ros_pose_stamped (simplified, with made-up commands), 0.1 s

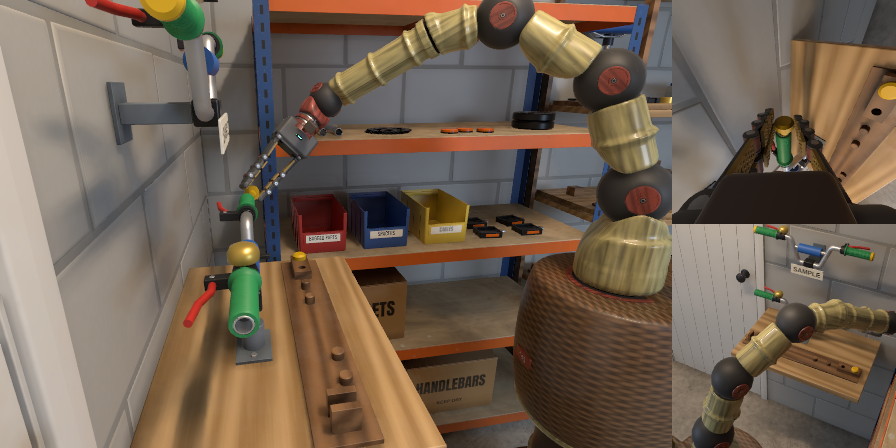R 799 -146 217, 58 47 -67, -70 -13 -70, 31. Base. Camera 639 767 435, -2 -95 -32, -100 2 0
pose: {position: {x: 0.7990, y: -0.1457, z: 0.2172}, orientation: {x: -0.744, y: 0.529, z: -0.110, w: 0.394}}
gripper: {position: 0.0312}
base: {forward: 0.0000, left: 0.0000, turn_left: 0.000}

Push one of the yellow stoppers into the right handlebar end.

pose: {position: {x: 0.8089, y: -0.1435, z: 0.2089}, orientation: {x: -0.739, y: 0.524, z: -0.110, w: 0.409}}
gripper: {position: 0.0224}
